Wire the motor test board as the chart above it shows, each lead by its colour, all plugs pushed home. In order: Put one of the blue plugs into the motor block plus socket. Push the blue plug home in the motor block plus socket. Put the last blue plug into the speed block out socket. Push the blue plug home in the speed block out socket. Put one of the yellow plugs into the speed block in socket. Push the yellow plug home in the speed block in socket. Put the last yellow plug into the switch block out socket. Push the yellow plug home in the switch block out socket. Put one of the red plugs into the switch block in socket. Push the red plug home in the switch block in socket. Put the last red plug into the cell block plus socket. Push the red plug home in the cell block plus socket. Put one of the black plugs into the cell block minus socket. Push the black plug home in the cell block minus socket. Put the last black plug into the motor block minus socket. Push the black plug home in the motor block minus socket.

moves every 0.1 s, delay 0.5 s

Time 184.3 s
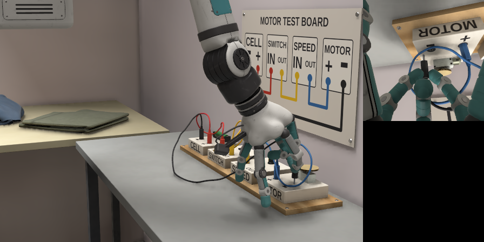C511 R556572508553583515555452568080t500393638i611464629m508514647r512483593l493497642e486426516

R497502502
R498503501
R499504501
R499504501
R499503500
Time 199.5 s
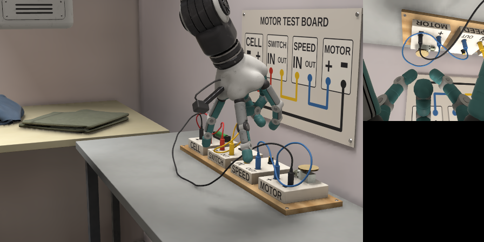C511 R536543504547584528527457586093t500375623i611464629m510515647r512483593l483495646e467400513

R497496500
hold
hold
hold
hold
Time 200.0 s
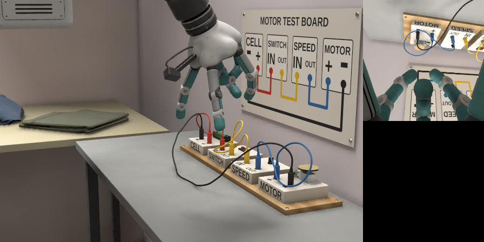C511 R528533502546584528527456586093t500375623i611464629m510515647r512483593l483495646e459392515

hold
hold
hold
hold
hold
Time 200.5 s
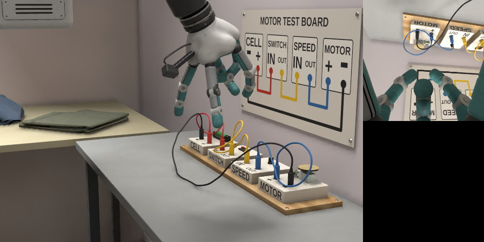C511 R528533502546584528527456586093t500375623i611464629m510515647r512483593l483495646e458392515

hold
hold
hold
R499499500
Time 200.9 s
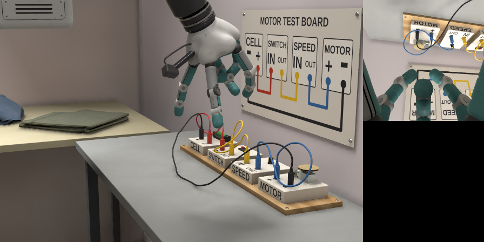C511 R528533502546584528527456586093t500375623i611464629m510515647r512483593l483495646e458392515

done
